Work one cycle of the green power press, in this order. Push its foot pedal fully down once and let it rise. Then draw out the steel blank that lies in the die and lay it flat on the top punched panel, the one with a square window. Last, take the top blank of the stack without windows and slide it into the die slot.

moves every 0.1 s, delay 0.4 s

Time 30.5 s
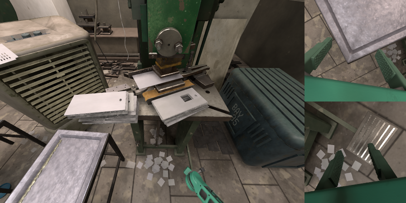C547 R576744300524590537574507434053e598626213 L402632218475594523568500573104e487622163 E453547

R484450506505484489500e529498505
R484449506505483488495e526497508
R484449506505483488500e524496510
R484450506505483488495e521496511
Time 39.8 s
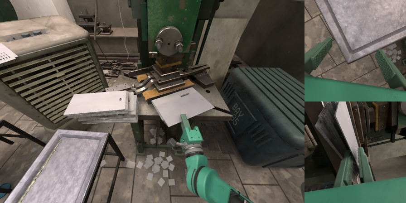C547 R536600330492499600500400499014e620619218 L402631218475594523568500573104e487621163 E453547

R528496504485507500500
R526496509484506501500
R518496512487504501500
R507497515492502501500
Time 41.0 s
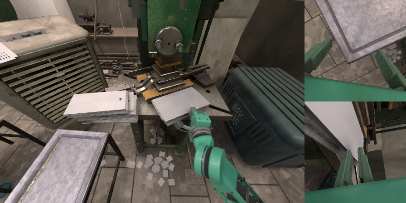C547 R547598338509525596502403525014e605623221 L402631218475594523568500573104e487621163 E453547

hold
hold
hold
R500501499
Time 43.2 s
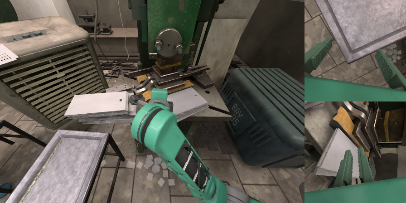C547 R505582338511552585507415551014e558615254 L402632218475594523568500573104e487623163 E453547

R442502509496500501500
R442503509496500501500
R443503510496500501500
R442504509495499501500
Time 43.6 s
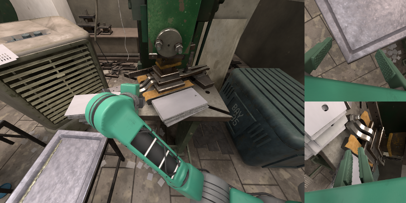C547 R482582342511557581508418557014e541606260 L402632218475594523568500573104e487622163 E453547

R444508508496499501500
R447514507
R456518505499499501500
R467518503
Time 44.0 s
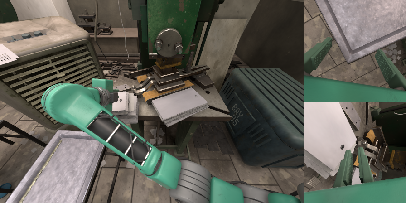C547 R459582345512563577509422562014e526593265 L402632218475594523568500573104e487622163 E453547

R482513502
hold
hold
hold
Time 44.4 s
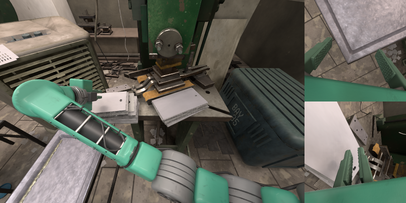C547 R441587347511564576509424564014e515584268 L402632218475594523568500573104e487622163 E453547

hold
hold
hold
R500500501
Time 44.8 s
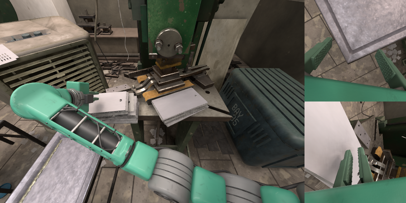C547 R439589347510564576509424564014e515584268 L402632218475594523568500573104e487622163 E453547

hold
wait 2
R499505500
R499511499500501500500
R500514499
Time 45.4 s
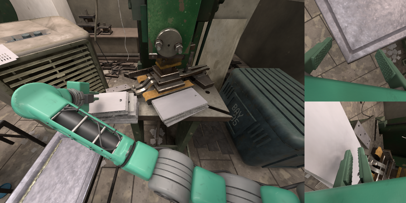C547 R439589348510564576509424564014e515584268 L402632218475594523568500573104e487622163 E453547

R500513498
R501508492
R501504486
R502504481
R503504479
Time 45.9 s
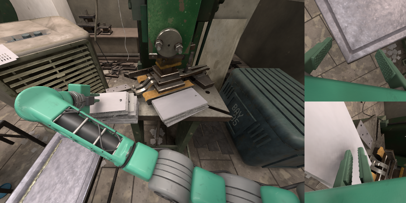C547 R439593347511564576510424564014e515586268 L402632218475594523568500573104e487622163 E453547

R503504478499500499500
R502503481
R501503488
hold
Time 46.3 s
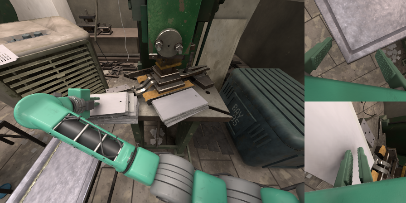C547 R440593342511564576510423563013e516588264 L402632218475594523568500573104e487622163 E453547

hold
hold
R500495496504500499500
R499488492509501498500
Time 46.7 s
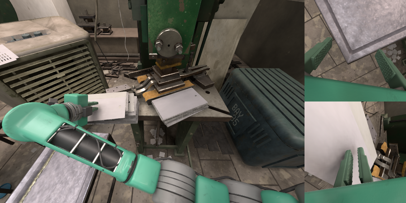C547 R440593336511564576509423563013e517589262 L402632218475594523568500573104e487622163 E453547

R495487485514502497500
R491492479517502497500
R488497475518502497500
R488497473519502497500
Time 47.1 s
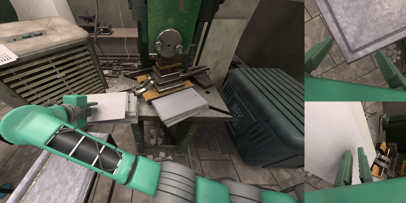C547 R440591335512560579508420559014e517590261 L402632218475594523568500573104e487622163 E453547

R488497473519502496500
R488497473519502496500
R488498475518502496500
R488501477517502497500
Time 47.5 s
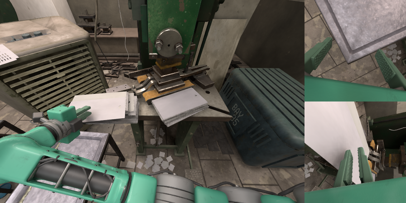C547 R436589326517538591506408538014e515592254 L402632218475594523568500573104e487622163 E453547

R490509485516502497500
R493517494513501498500
R498516507508501498500
R502508517
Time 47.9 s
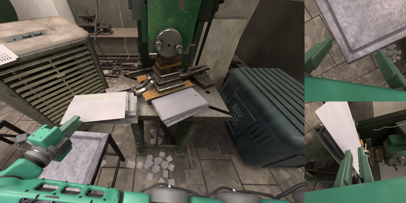C547 R431588315521513597502401513014e512592248 L402632218475594523568500573104e487622163 E453547

R504503523501500500500
R504501523
R503501514
R502500505
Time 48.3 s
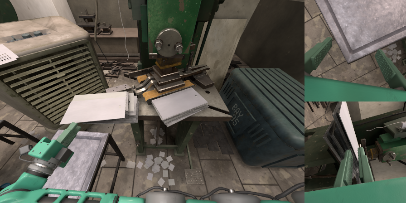C547 R430593317522500597500400500014e510593248 L402632218475594523568500573104e487622163 E453547

hold
R500500500500500500486
hold
hold
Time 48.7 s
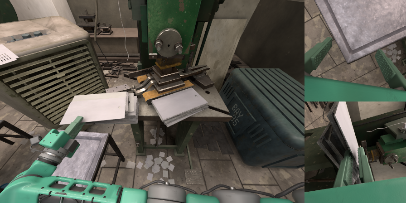C547 R431594323522500598500400500014e511594251 L402632218475594523568500573104e487622163 E453547

hold
hold
hold
hold
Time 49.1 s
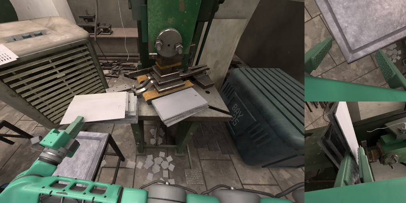C547 R431594323522500598500400500007e511594251 L402632218475594523568500573104e487622163 E453547

hold
hold
hold
hold
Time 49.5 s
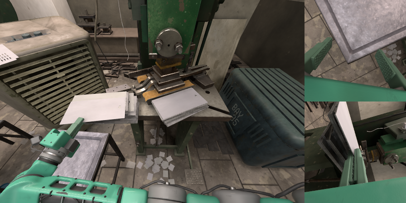C547 R431594323522500598500400500001e511594251 L402632218475594523568500573104e487622163 E453547

R500499500
R500498500
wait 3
R505487497
R512476496501499500500
R526475497501497500500e527530497
R540484501501496499500e539543498 Le501499500
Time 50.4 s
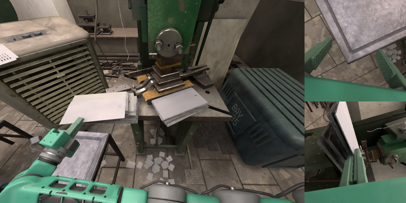C547 R431594323522501598500400501001e511594251 L402632218475594523568500573104e487622163 E453547

R551488503501496499500e547544498
R555486504501496500500
R555489506501496500500
R555491508502495500500
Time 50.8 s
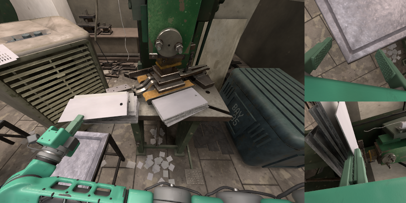C547 R438586321519501598500400501001e521604249 L401631218475594523568500573104e487622163 E453547

R556494511502495500500
R556497513501495499500
R556499515501495499500
R554500516501495500500
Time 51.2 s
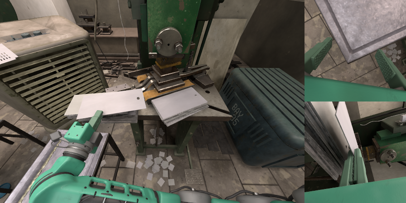C547 R460582323512501599500400501001e542617249 L402632218475594523568500573104e487621163 E453547

R554500516501495500500
R554501516501495500500
R554502517501496500500
R552504519501496500500
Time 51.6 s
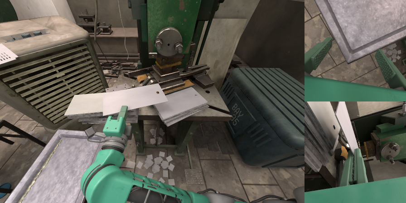C547 R482581329503500600500400500001e564625247 L402632218475594523568500573104e487621163 E453547

R544506518
R534508517
R519506511
R507502506
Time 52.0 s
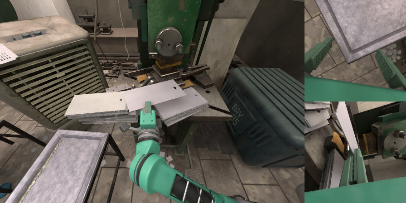C547 R503582335496500600500400500001e586626240 L402632218475594523568500573104e487621163 E453547

R501499501
hold
R500499500
R499499504
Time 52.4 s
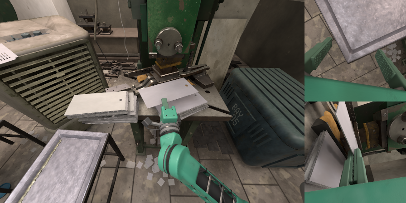C547 R515585341494500600500400500001e593626235 L402632218475594523568500573104e487621163 E453547

R495501514501499500500
R490501524
R487501531
R485499533
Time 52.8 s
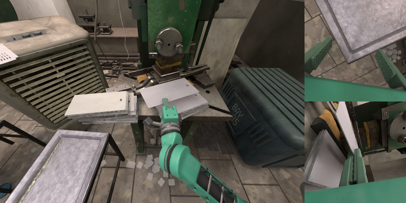C547 R515585341494500600500400500001e592626236 L402632218475594523568500573104e487621163 E453547

R484499535
R485499534
R487500533
R489500530
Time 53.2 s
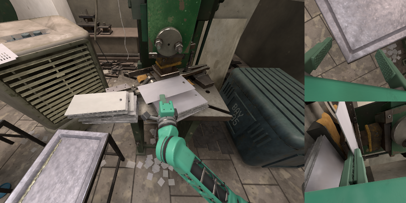C547 R511586353494500600500400500001e584627240 L402632218475594523568500573104e487622163 E453547

R491500525
R494500520
R496501516
R498501512
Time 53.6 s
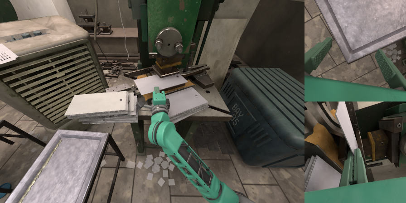C547 R506586364494500600500400500001e574627247 L402632218475594523568500573104e487622163 E453547

R499501506
hold
hold
hold
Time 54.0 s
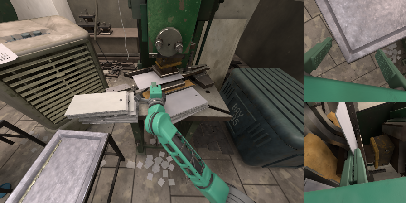C547 R504586372494500600500400500001e570626251 L402632218475594523568500573104e487622163 E453547

R500500500500500500510
R500500500500500500508
hold
hold
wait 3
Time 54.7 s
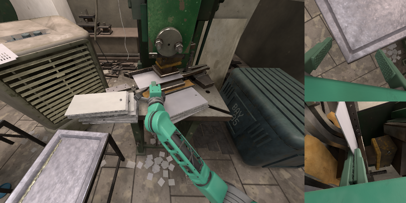C547 R503587373494500600500400500001e570626251 L402632218475594523568500573104e487621163 E453547

hold
R500500497
R501499485
R502496473500500500505
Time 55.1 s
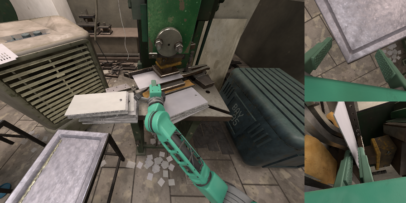C547 R503586373494500600500400500014e570626251 L402632218475594523568500573104e487622163 E453547

R503492463
R503486459500500500514
R503480455
R503476452500500500519
R503475452
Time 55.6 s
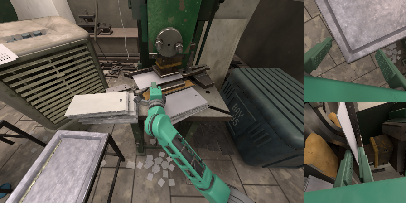C547 R504585366493500600500400500014e574627247 L402632218475594523568500573104e487621163 E453547

R503476455500500500507
R502481463
R502486473
R501493486
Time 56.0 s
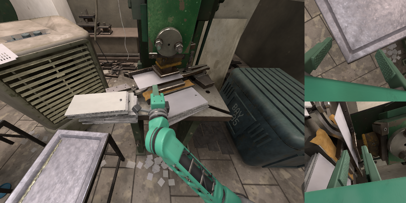C547 R505578347493500600500400500035e580626243 L402632218475594523568500573104e487621163 E453547

hold
hold
hold
hold
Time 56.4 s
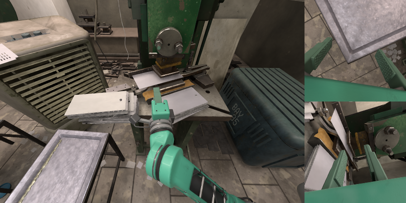C547 R506571334493500600500400500040e583625242 L402632218475594523568500573104e487621163 E453547

hold
hold
hold
hold
